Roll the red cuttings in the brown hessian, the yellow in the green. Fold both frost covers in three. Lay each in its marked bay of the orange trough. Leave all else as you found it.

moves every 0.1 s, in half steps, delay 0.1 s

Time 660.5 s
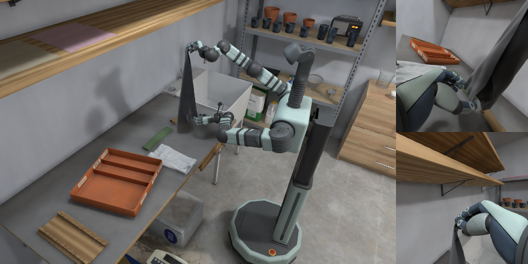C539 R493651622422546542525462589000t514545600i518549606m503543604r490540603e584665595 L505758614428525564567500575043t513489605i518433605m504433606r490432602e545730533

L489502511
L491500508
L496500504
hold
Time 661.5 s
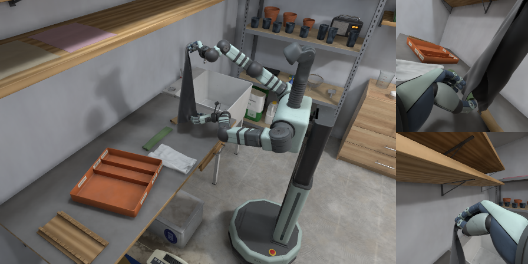C539 R493651622422546542525462589000t514545600i518549606m503543604r490540603e584665595 L501759616428525564567500575037t513485604i518436605m504435606r490435602e546730535

Lt500502501i500500501m500501500r500501500
L500498497t500496500i500502500m500501500r500504500
Lt501486497i500508499m500504499
L500498497t500499500i500502500m499503500
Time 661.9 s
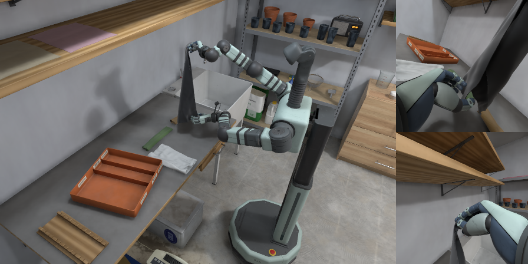C539 R493651622422546542525462589000t514545600i518549606m503543604r490540603e584665595 L501759616428525564567500575031t513481604i518438605m504437605r490437602e546730535

Lt500494499i500505500r500504500
Lt499505502i500499501r500501500
Lt500503501r500503500
L500500497t500496499i500503499m500502499r500505500
Lt501488497i500508498m501505499r500507500
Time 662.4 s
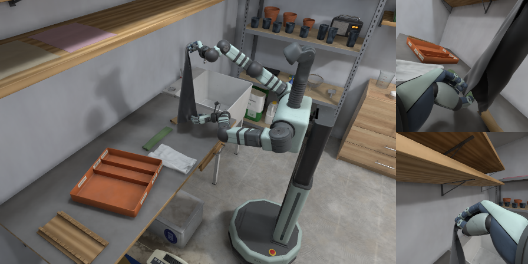C539 R493651622422546542525462589000t514545600i518549606m503543604r490540603e584665595 L501759616428525565567500575023t513477604i518443606m503440605r490441602e546730535

Lt501491498i500506499m501503500
Lt500504501i500499501m500500501r500499500
Lt499508502m500501501
L501498499t500499500i500501500m500501500r500501500
